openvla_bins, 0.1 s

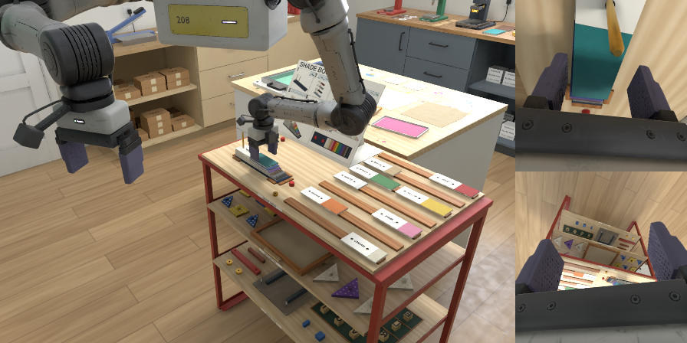R -236 -8 656, 2 86 51, -94 -15 31, 94. L 21 -63 1463, 2 86 51, 78 -33 52, 67. Base. Camera 757, -3 -86 -51

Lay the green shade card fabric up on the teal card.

128 128 128 128 128 128 255 143 126 121 128 128 128 181 128 128 128
